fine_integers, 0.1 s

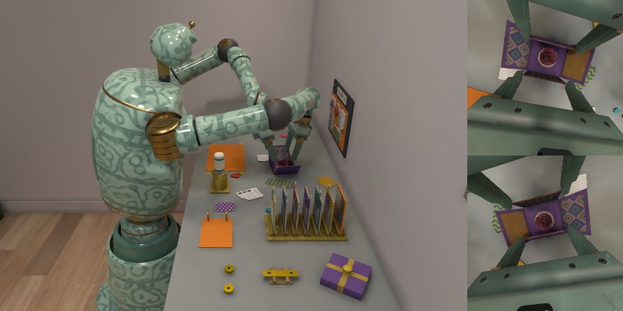R 573 -53 75, -23 2 -97, 12 99 0, 86. L 495 -44 77, 28 -4 -96, -11 -99 1, 87. Base. Camera 72 -1185 713, 21 86 -47, 97 -24 -1
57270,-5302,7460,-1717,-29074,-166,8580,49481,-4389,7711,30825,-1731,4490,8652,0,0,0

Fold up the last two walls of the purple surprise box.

57364,-5305,7211,-1728,-29068,-82,7953,50913,-4548,7261,30604,-1729,5744,8326,24,20,5
